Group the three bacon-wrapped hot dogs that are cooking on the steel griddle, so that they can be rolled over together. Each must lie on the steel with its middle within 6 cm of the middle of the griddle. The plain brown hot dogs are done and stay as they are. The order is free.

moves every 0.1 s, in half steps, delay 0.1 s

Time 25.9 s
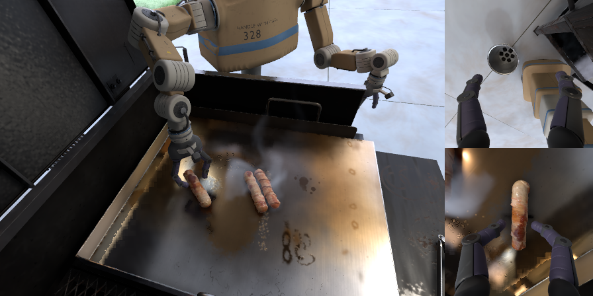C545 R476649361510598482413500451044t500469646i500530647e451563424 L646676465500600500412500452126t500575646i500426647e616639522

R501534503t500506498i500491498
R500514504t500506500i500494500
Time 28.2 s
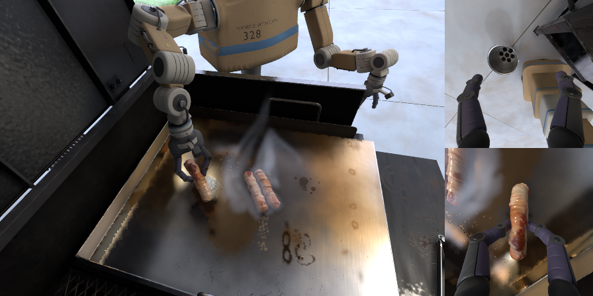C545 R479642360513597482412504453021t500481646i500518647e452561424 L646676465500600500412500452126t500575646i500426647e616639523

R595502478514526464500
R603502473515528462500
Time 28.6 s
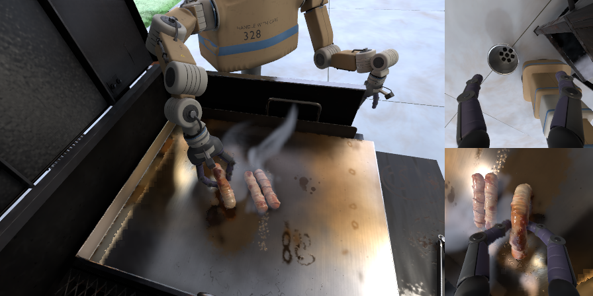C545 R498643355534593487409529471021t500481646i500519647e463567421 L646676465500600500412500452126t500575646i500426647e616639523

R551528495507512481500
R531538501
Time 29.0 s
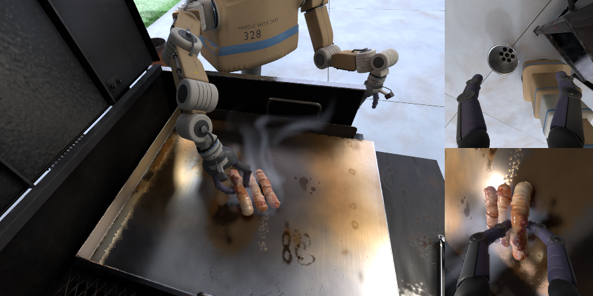C545 R509651353543590489411540479021t500481646i500519647e472577419 L646676465500600500412500452126t500575646i500426647e616639523

R506510506t500501500i500499500
Rt500497500i500503500
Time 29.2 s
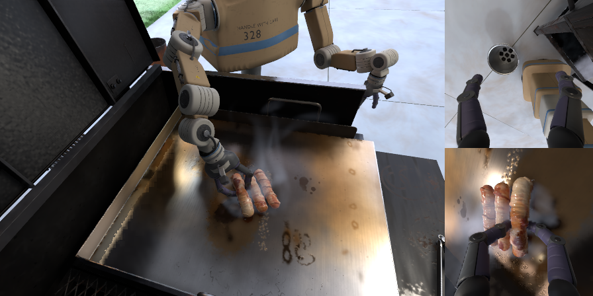C545 R509653353543590489411540479021t500481646i500519647e472578419 L646676465500600500412500452126t500575646i500426647e616639523

Rt500492500i500507500
R498494506t500491500i500508500
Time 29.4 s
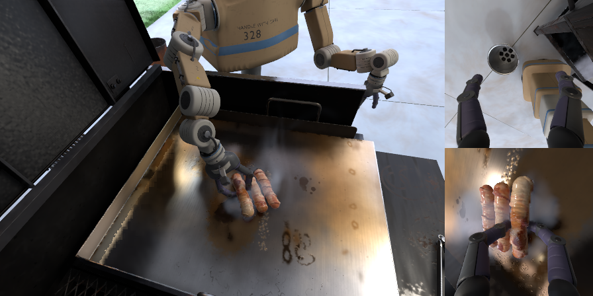C545 R509653353543590489411540479028t500478646i500522647e473578419 L646676465500600500412500452126t500575646i500426647e616639523

Ri500507499
Ri500504500
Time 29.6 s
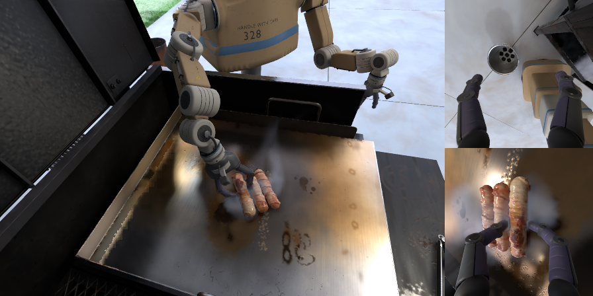C545 R509653353543590489411540479038t500472647i500527647e472578419 L646676465500600500412500452126t500575646i500426647e616639523

Ri500501500
hold
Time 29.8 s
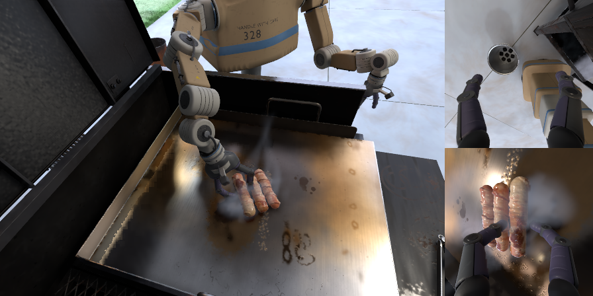C545 R509653353543590489411540479040t500471647i500528647e472578419 L646676465500600500412500452126t500575646i500426647e616639523

hold
hold
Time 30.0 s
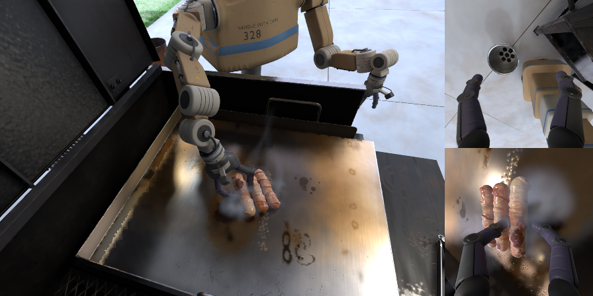C545 R509653353543590489411540479040t500471647i500528647e472578419 L646676465500600500412500452126t500575646i500426647e616639523

hold
R502494508
hold
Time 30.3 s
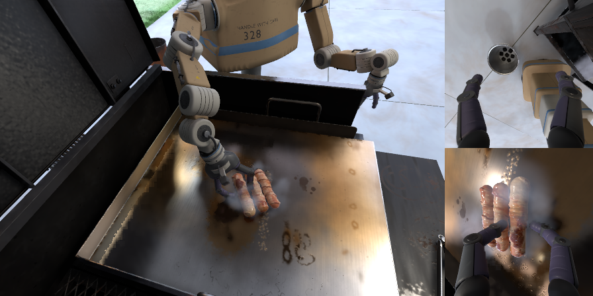C545 R509653353543590489411540479040t500471647i500528647e472578419 L646676465500600500412500452126t500575646i500426647e616639523

R499496509
hold
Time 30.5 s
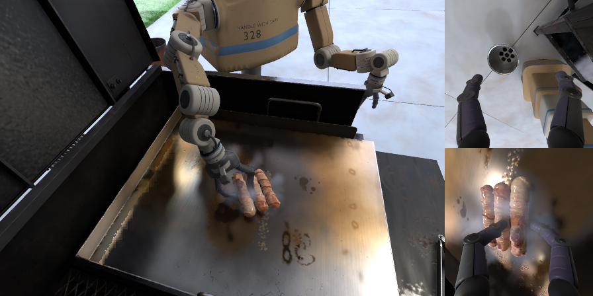C545 R509652353543590489411540479040t500471647i500528647e472578419 L646676465500600500412500452126t500575646i500426647e616639523

hold
R496482507
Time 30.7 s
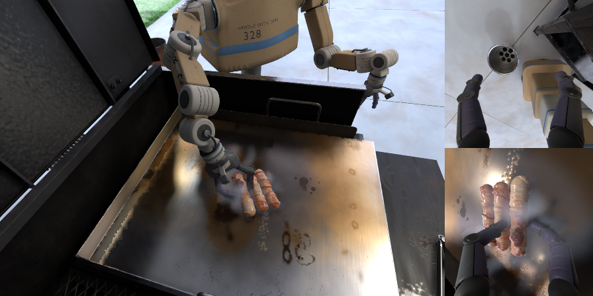C545 R509653353543590489411540479040t500471647i500528647e471577419 L646676465500600500412500452126t500575646i500426647e616639523

R489464510
R480434513
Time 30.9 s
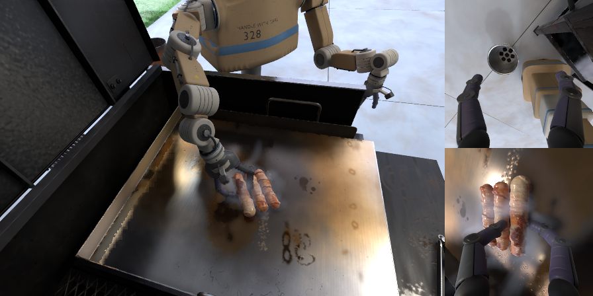C545 R509652353543590489411540479040t500471647i500528647e471577419 L646676465500600500412500452126t500575646i500426647e616639523

R476412518t500495500i500505500
R477400533t500483500i500517500
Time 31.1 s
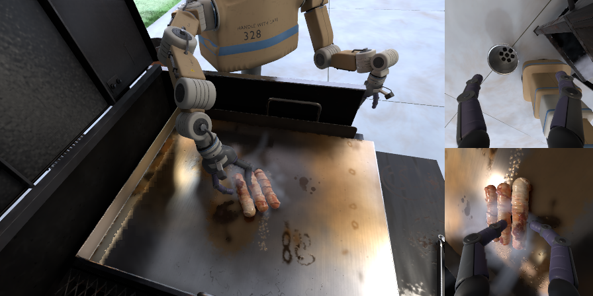C545 R507646354543590489411540479040t500471647i500528647e468573419 L646676465500600500412500452126t500575646i500426647e616639523

R481402547501500498500t500472500i500529500
R483406556t500464499i500536499
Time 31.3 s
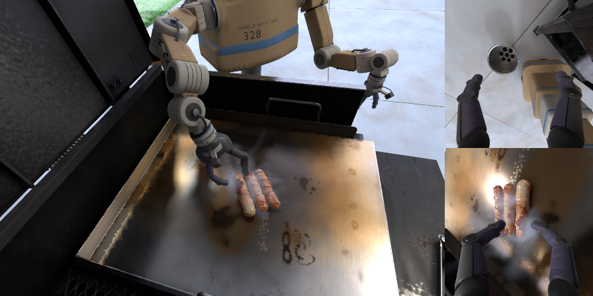C545 R505636356543589488411540479051t500465647i500533647e463566421 L646676465500600500412500452126t500575646i500426647e616639523

R486416555t500472500i500532499
R492436545
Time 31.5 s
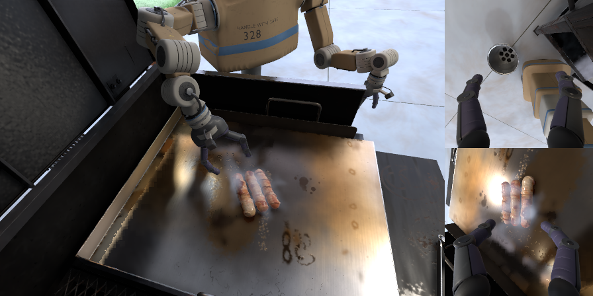C545 R503627361544589488411541479094t500444647i500554648e455561424 L645676465500600500412500452126t500575646i500426647e616639523

R497456531t500493499
R499478516t500496499
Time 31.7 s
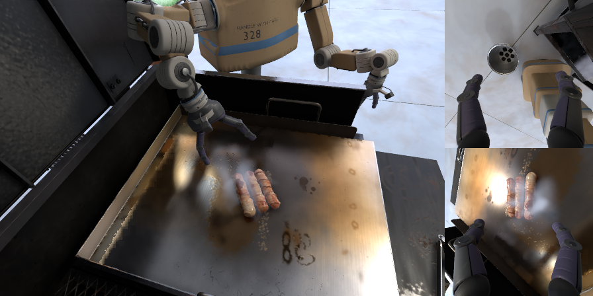C545 R501620366544589488411541479126t500428647i500572647e450557426 L645676465500600500412500452126t500575646i500426647e616639522

Rt500498499
hold
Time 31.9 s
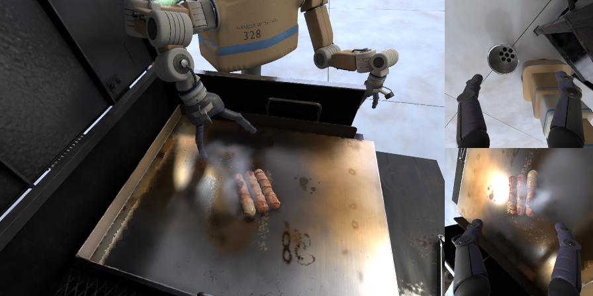C545 R501617367544589488411541479126t500426646i500574646e449556427 L646676465500600500412500452126t500575646i500426647e616639522

hold
hold
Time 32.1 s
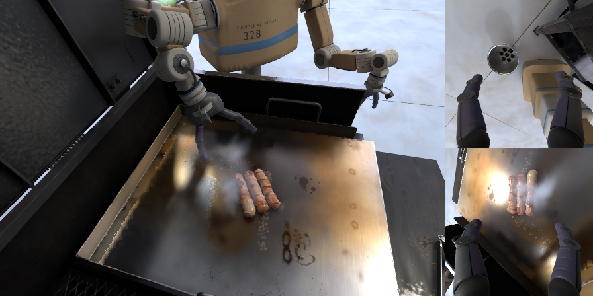C545 R501617367544589489411541479126t500425646i500574646e449556427 L645676465500600500412500452126t500575646i500426647e616639522

hold
R502496504
R503498502
hold
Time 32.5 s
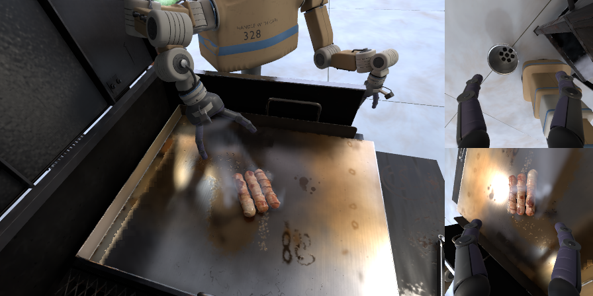C545 R501617367544589489411541479126t500425646i500574646e449556427 L645676465500600500412500452126t500575646i500426647e616639522

hold
hold
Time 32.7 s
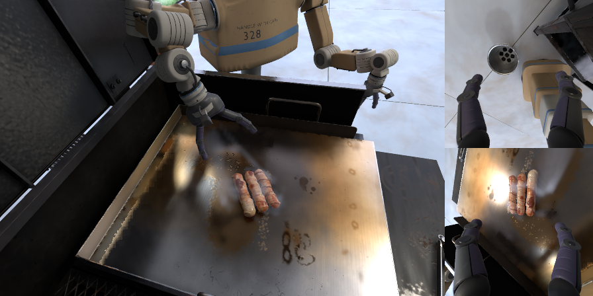C545 R501618367544589489411541479126t500425646i500574646e450556427 L646676465500600500412500452126t500575646i500426647e616639522

hold
hold
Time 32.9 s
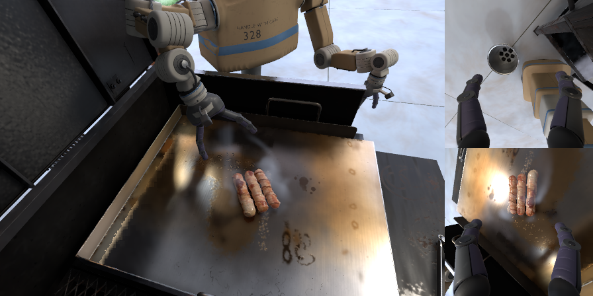C545 R501618367544589489411541479126t500425646i500574646e450556427 L646676465500600500412500452126t500575646i500426647e616639522

hold
hold
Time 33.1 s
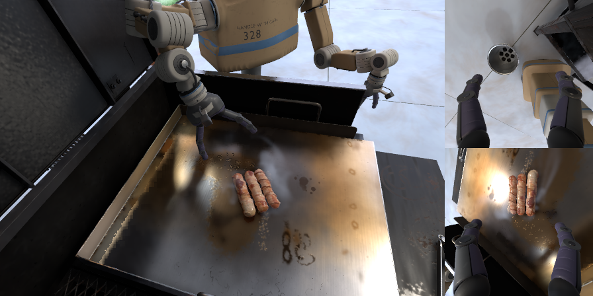C545 R501617367544589489411541479126t500425646i500574646e450556427 L646676465500600500412500452126t500575646i500426647e616639523

hold
hold
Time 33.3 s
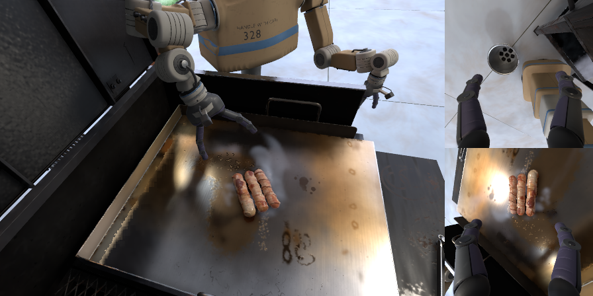C545 R501617367544589489411541479126t500425646i500574646e450556427 L646676465500600500412500452126t500575646i500426647e616639522

done
